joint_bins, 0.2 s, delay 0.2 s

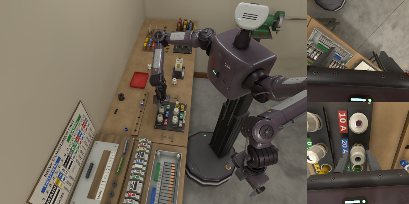R joints 72 52 -104 108 -66 -19 -97, 386 -216 81, 0 0 -100, 87 -50 0, 42. L joints -3 139 -3 97 -74 48 104, 403 481 470, 0 0 -100, 0 100 0, 110. Torso joints 924. Base. Camera 771 594 1249, -24 -59 -77, -90 43 -5

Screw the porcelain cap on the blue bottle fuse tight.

128 128 128 128 128 128 128 4 128 128 128 128 128 128 128 255 128 128 128 128
